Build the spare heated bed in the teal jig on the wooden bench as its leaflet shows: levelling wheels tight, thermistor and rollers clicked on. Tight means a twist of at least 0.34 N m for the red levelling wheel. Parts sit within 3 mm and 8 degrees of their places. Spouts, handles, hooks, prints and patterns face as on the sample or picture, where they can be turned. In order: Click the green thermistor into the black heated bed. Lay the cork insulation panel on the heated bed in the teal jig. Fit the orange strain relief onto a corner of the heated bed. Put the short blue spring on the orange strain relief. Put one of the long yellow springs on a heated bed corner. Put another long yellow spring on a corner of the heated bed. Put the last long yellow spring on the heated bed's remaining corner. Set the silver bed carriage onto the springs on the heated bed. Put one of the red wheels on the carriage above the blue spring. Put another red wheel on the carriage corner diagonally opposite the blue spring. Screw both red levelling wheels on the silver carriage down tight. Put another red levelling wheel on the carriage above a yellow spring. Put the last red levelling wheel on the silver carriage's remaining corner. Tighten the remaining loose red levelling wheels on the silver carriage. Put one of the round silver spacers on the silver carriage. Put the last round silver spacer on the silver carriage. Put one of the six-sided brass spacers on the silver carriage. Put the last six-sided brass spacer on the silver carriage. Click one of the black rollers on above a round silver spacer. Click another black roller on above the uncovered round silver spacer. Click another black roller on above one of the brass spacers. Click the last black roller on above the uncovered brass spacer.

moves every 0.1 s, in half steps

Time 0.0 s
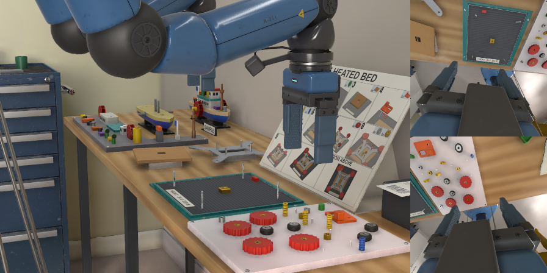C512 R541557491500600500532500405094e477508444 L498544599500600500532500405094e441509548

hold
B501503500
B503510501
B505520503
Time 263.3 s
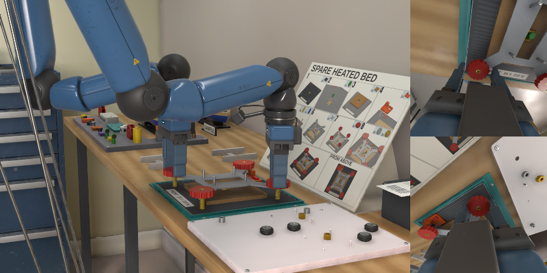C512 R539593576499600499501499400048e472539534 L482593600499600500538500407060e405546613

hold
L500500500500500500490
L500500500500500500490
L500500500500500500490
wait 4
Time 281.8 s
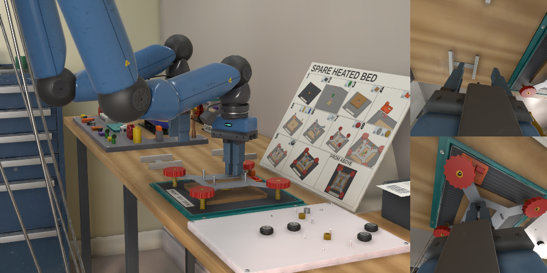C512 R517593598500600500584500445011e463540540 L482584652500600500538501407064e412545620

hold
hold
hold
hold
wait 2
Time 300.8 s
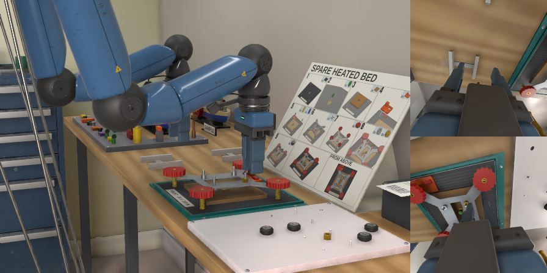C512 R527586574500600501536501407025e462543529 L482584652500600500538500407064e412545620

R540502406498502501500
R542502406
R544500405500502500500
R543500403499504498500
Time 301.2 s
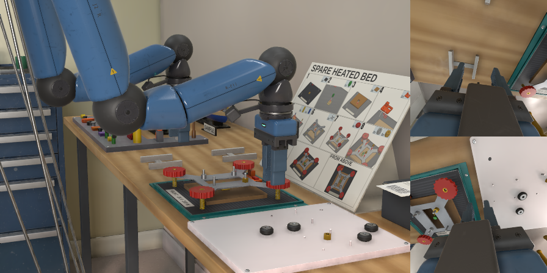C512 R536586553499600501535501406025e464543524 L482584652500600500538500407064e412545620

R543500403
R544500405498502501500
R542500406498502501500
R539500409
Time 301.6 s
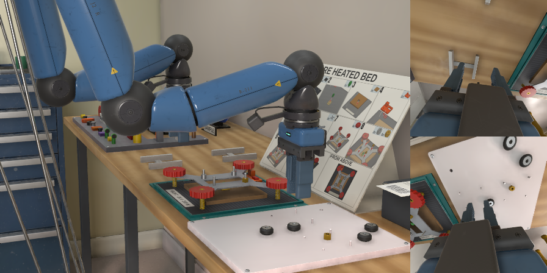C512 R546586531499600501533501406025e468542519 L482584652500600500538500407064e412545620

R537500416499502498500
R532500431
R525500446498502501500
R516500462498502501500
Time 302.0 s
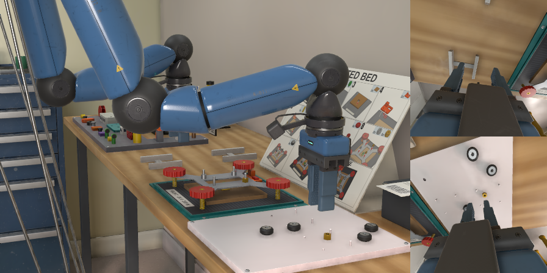C512 R553587515499600500532501405025e474540515 L482584652500600500538501407064e412545620

R509498479
R504498492
hold
hold
R500500500
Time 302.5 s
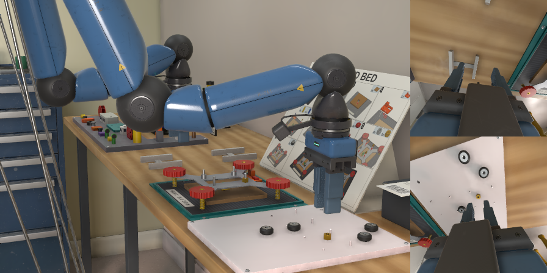C512 R554586512500600500532500405025e475540514 L482584652500600500538501407064e412545620

hold
R500504500
R500510500
R498524501
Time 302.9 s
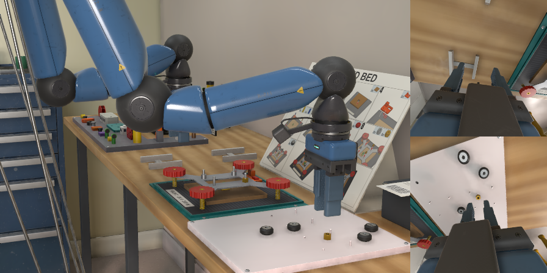C512 R554588512500600500532500405025e475540514 L482584652500600500538501407064e412545620

R498538501499498498500
R498544501
R500540500500498500500
R500530500
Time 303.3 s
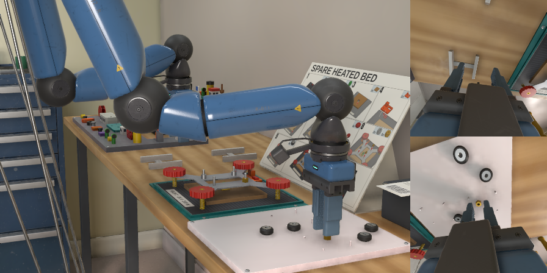C512 R554597512500600500533500406025e474540514 L482584652500600500538501407064e412545620

R500518500
R500510500
hold
hold
R500500500500500500475
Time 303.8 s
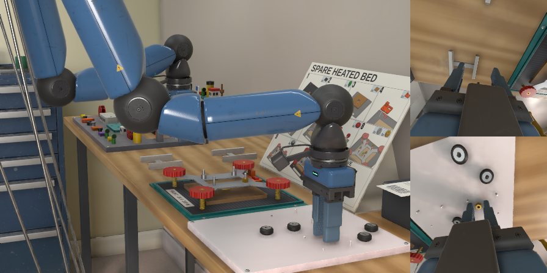C512 R554599512500600500533500406025e474540514 L482584652500600500538501407064e412545620

hold
hold
hold
hold
hold
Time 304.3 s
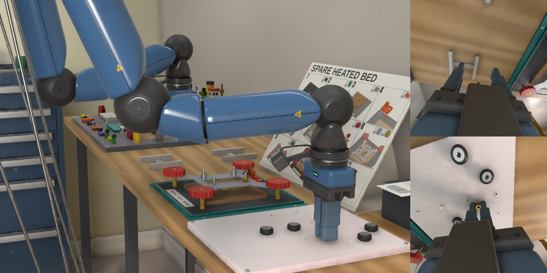C512 R554599512500600500533500406012e474540514 L482584652500600500538501407064e412545620

hold
hold
R498488501
R498474501
R498454501
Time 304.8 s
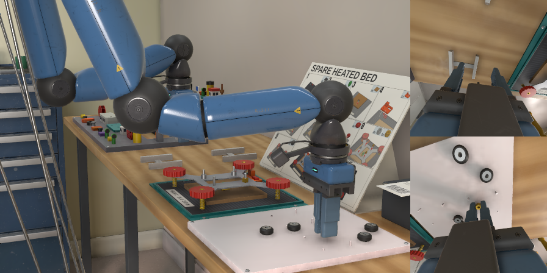C512 R554597513500600500533500406012e474540514 L482584652500600500538501407064e412545620

R495440504
R486444520
R472460538500498500500
R457480557
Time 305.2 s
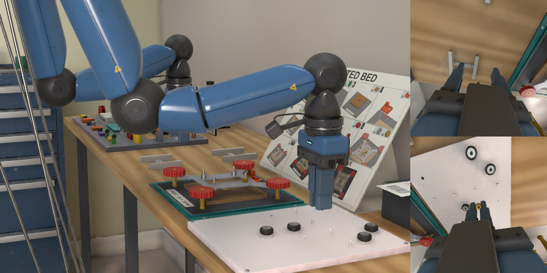C512 R551585517501600500534499406012e472541515 L482584652500600500538501407064e412545620

R444494572
R438500581501498502500
R438500581
R438500581502498499500
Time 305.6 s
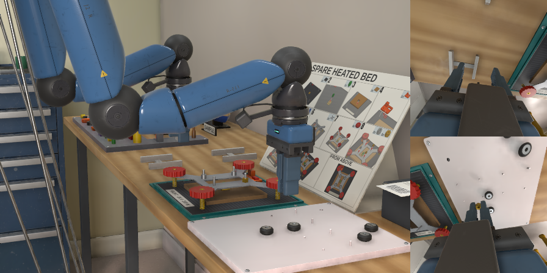C512 R538585534500600499535499406012e461544519 L482584652500600500538501407064e412545620

R439500583502498499500
R439500583
R439500583501498502500
R439500583
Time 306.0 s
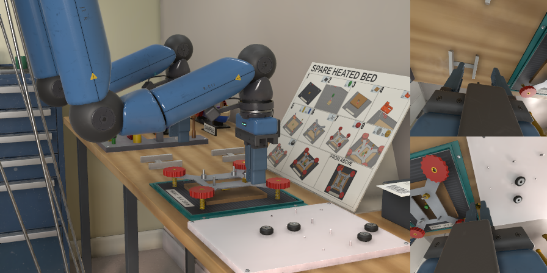C512 R524585552501600499536499407012e453545521 L482584652500600500538501407064e412545620

R438500581503498501500
R443500577
R447502571
R456500559501498502500
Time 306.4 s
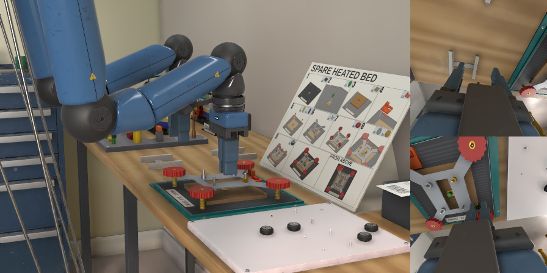C512 R511585569501600500537500407012e450546522 L482584652500600500538501407064e412545620

R466500547
R478500532
R485500518
hold
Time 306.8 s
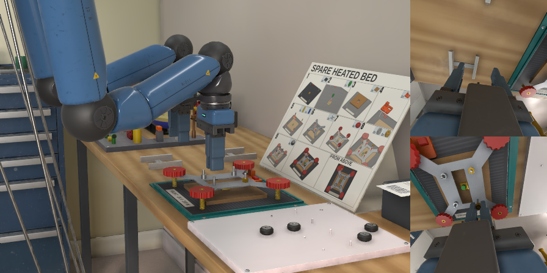C512 R505585577500600500538500407012e449546523 L482584652500600500538501407064e412545620

R499500503
hold
hold
R499506498
R497514497499498498500
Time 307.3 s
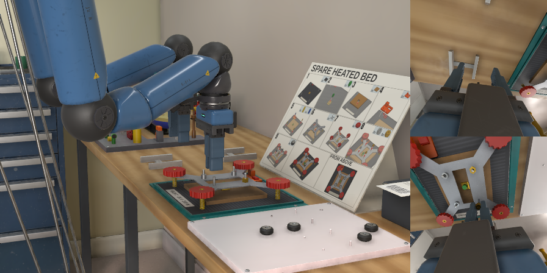C512 R505585577500600500538500407012e449546523 L482584652500600500538501407064e412545620

R497518497
R497516499
R498520501
R500524500
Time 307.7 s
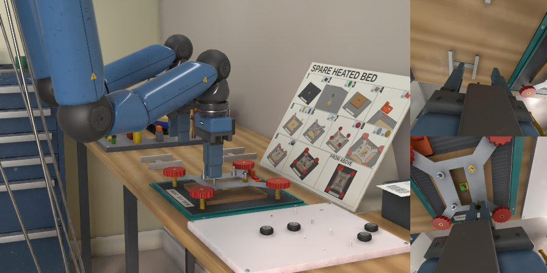C512 R505590577500600500538500408012e448546522 L482584652500600500538501407064e412545620

R500522500
R500516500
R500508500
R500502500
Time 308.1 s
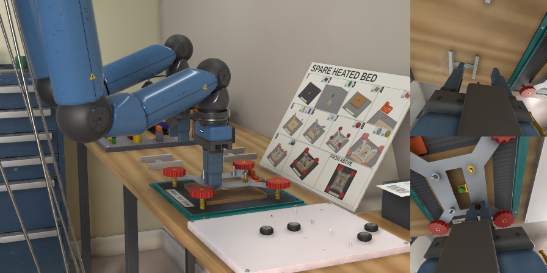C512 R505593577500600500538500408012e448546522 L482584652500600500538501407064e412545620

hold
hold
R500500500500500500513
hold
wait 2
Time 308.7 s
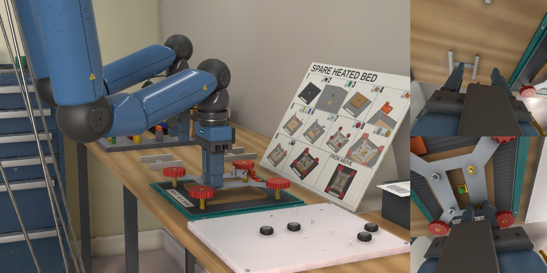C512 R505594577500600500538500408025e448546522 L482584652500600500538501407064e412545620

hold
hold
R500494500
R500484500
R502472495
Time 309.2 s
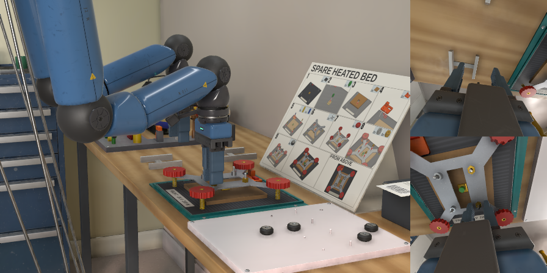C512 R505591577501600500539500408025e448546522 L482584652500600500538501407064e412545620

R503464486
R512468470500500500512
R523484447
R530498425
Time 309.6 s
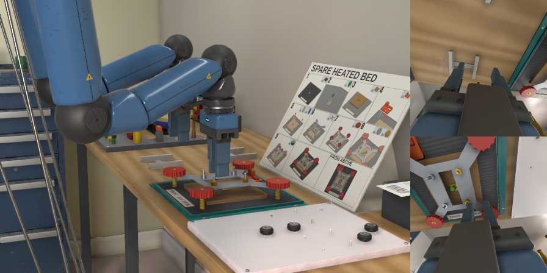C512 R508586568500600500539500408025e447546520 L482584652500600500538500407064e412545620

R536502412
R539500409
R538500407
R538502407
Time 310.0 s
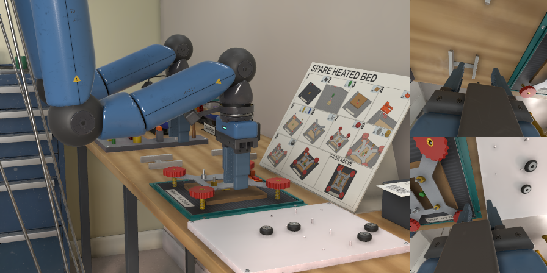C512 R517586547500600501539501408037e445546517 L482584652500600500538500407064e412545620

R540502408
R539500411
R536500414
R530500427
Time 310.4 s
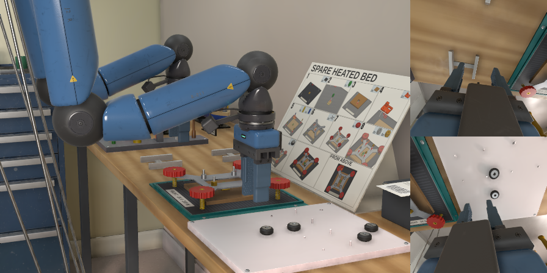C512 R525586528500600501538501408037e447546516 L482584652500600500538500407064e412545620

R525500442
R518500457
R511500472
R505500485
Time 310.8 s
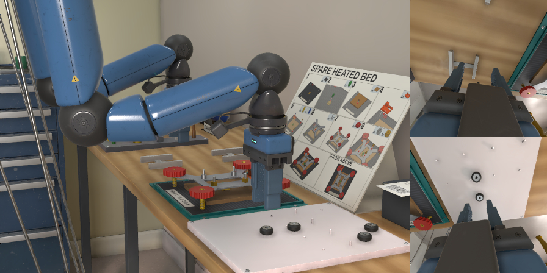C512 R528587520500600500539500408037e450546515 L482584652500600500538501407064e412545620

R502500495
hold
hold
R500506500
R500516500
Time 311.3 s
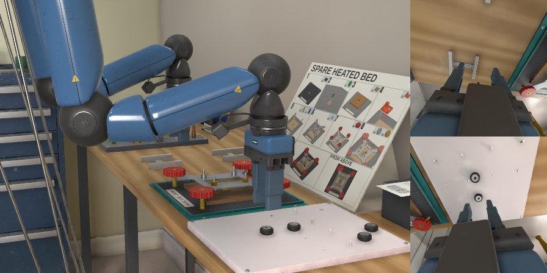C512 R529587519501600500539500408037e450546515 L482584652500600500538501407064e412545620

R500532500501502502500
R501542502
R500542500
R498534501
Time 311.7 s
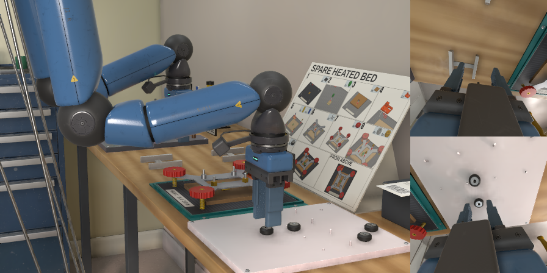C512 R529595520500600500538500407037e450546515 L482584652500600500538501407064e412545620

R498524501
R500514500
R500506500
hold
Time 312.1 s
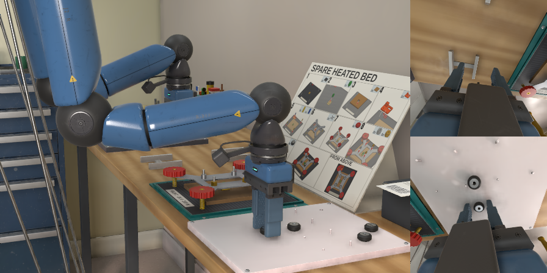C512 R529599520500600500538500407037e449546515 L482584652500600500538501407064e412545620

R500500500
R500500500500500500463
hold
hold
hold
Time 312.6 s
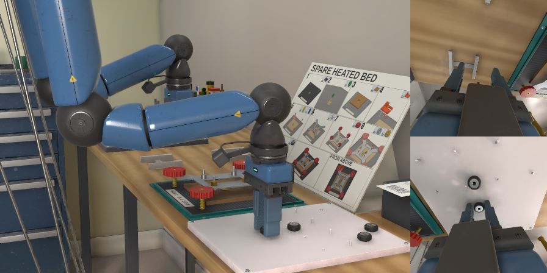C512 R529599520500600500538500407024e449546515 L482584652500600500538501407064e412545620

hold
hold
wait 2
R500488500
R500474500
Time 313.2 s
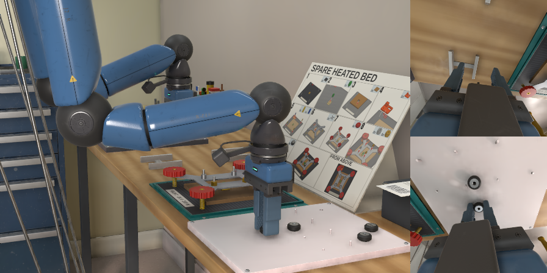C512 R529598520500600500538500407023e449546515 L482584652500600500538501407064e412545620

R501454502
R498440507
R496446523
R493460545
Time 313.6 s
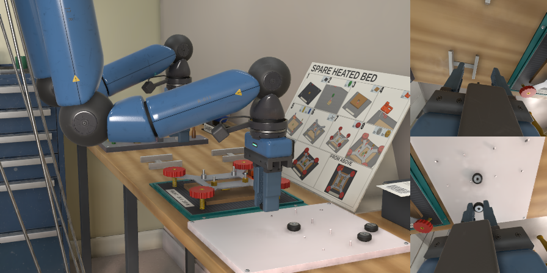C512 R528587522500600500538500407023e450546516 L482584652500600500538501407064e412545620

R490478572
R489494590
R488500599
R488500600
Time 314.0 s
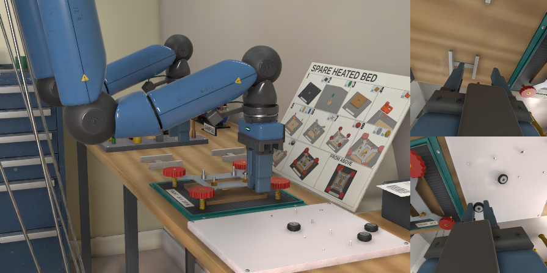C512 R526584541500600500538500407023e452546518 L482584652500600500538501407064e412545620

R486500601
R486500601
R486500601
R486500601
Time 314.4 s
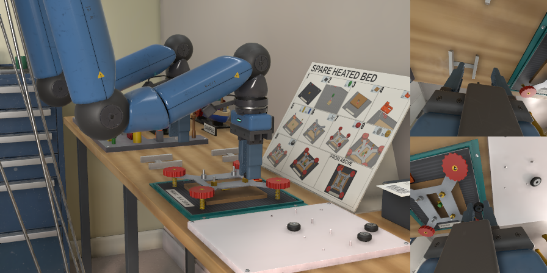C512 R523584563500600500538500407023e456545524 L482584652500600500538501407064e412545620

R487500603
R489500602
R489500596
R490500587
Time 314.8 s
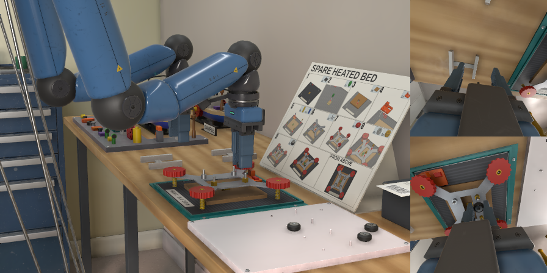C512 R520585585500600500538500407023e462542534 L482584652500600500538501407064e412545620

R490500572
R492498554
R494498536
R498500522
